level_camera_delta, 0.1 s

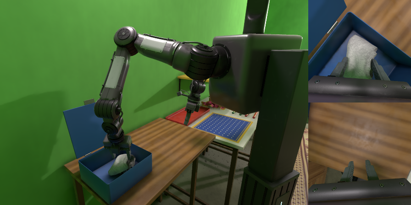R 184 418 913, -25 97 -6, 33 15 93, 30. L -153 483 682, 4 94 34, 99 0 -13, 61. Base. Camera 1372, 0 31 95, 100 1 0

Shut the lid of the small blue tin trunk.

R500500500 L496462499499491500540 B500500500
